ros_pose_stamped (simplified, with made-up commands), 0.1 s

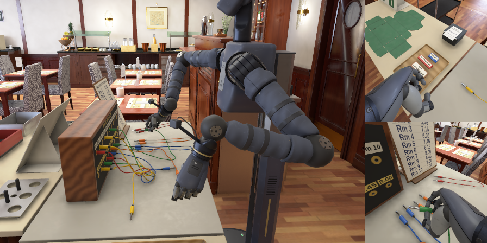R 483 -313 91, 39 26 -88, 41 -91 -8, 0, tips 14 38 106, 19 59 107, 6 45 63, -10 43 56, -22 42 51. L 302 446 188, 26 -50 -82, -31 -85 42, 11, tips 18 -29 107, 18 -66 107, 6 -43 74, -10 -41 66, -21 -39 60. Camera 294 1161 635, -1 -95 -31, -100 0 1
right_pose: {position: {x: 0.4828, y: -0.3132, z: 0.0910}, orientation: {x: -0.950, y: -0.197, z: -0.225, w: 0.088}}
right_gripper: {position: 0.0000}
right_thumb: {thumb_x: 0.0140, thumb_y: 0.0379, thumb_z: 0.1060}
right_index: {index_x: 0.0194, index_y: 0.0595, index_z: 0.1074}
right_middle: {middle_x: 0.0061, middle_y: 0.0448, middle_z: 0.0631}
right_ring: {ring_x: -0.0099, ring_y: 0.0428, ring_z: 0.0557}
right_little: {little_x: -0.0220, little_y: 0.0421, little_z: 0.0505}
left_pose: {position: {x: 0.3020, y: 0.4459, z: 0.1882}, orientation: {x: 0.948, y: -0.119, z: 0.170, w: 0.243}}
left_gripper: {position: 0.0109}
left_thumb: {thumb_x: 0.0175, thumb_y: -0.0286, thumb_z: 0.1065}
left_index: {index_x: 0.0175, index_y: -0.0658, index_z: 0.1074}
left_middle: {middle_x: 0.0064, middle_y: -0.0432, middle_z: 0.0742}
left_ring: {ring_x: -0.0097, ring_y: -0.0406, ring_z: 0.0656}
left_little: {little_x: -0.0214, little_y: -0.0388, little_z: 0.0596}

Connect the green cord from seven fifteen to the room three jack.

right_pose: {position: {x: 0.4819, y: -0.3120, z: 0.1240}, orientation: {x: -0.952, y: -0.183, z: -0.221, w: 0.108}}
right_thumb: {thumb_x: 0.0176, thumb_y: 0.0547, thumb_z: 0.0951}
right_index: {index_x: 0.0216, index_y: 0.0418, index_z: 0.0963}
right_middle: {middle_x: 0.0061, middle_y: 0.0449, middle_z: 0.0630}
right_ring: {ring_x: -0.0101, ring_y: 0.0423, ring_z: 0.0559}
right_little: {little_x: -0.0213, little_y: 0.0413, little_z: 0.0509}
left_pose: {position: {x: 0.3015, y: 0.4456, z: 0.1885}, orientation: {x: 0.948, y: -0.119, z: 0.170, w: 0.243}}
left_gripper: {position: 0.0110}
left_thumb: {thumb_x: 0.0176, thumb_y: -0.0287, thumb_z: 0.1065}
left_index: {index_x: 0.0176, index_y: -0.0649, index_z: 0.1073}
left_middle: {middle_x: 0.0064, middle_y: -0.0433, middle_z: 0.0744}
left_ring: {ring_x: -0.0097, ring_y: -0.0406, ring_z: 0.0657}
left_little: {little_x: -0.0212, little_y: -0.0388, little_z: 0.0596}
